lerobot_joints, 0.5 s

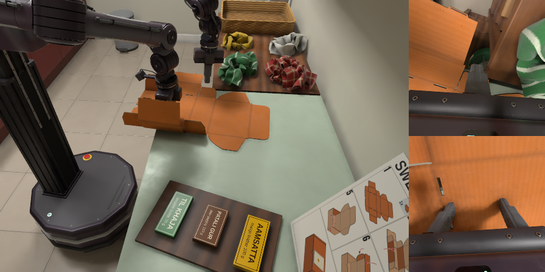R joints 92 12 -116 80 -65 7 159, 502 -46 15, 0 0 -100, 0 100 0, 75. L joints 94 29 -122 66 -55 24 61, 591 196 24, 0 -20 -98, 95 30 -6, 0. Torso joints 734. Base. Camera 753 -792 641, -12 72 -68, 98 18 1
{"right_j1.pos": 92.3, "right_j2.pos": 12.3, "right_j3.pos": -116.4, "right_j4.pos": 80.0, "right_j5.pos": -64.7, "right_j6.pos": 6.6, "right_j7.pos": 158.8, "right_grip.pos": 68, "left_j1.pos": 93.7, "left_j2.pos": 28.8, "left_j3.pos": -122.2, "left_j4.pos": 66.4, "left_j5.pos": -54.7, "left_j6.pos": 23.5, "left_j7.pos": 60.6, "left_grip.pos": 0, "t1.pos": 733.7, "forward.pos": 0.0, "left.pos": 0.0, "turn_left.pos": 0.0}

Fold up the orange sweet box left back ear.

{"right_j1.pos": 91.3, "right_j2.pos": 11.9, "right_j3.pos": -117.1, "right_j4.pos": 79.1, "right_j5.pos": -64.0, "right_j6.pos": 6.3, "right_j7.pos": 158.4, "right_grip.pos": 69, "left_j1.pos": 90.3, "left_j2.pos": 26.7, "left_j3.pos": -121.9, "left_j4.pos": 62.8, "left_j5.pos": -52.7, "left_j6.pos": 23.4, "left_j7.pos": 60.6, "left_grip.pos": 0, "t1.pos": 732.9, "forward.pos": 0.0, "left.pos": 0.0, "turn_left.pos": 0.0}
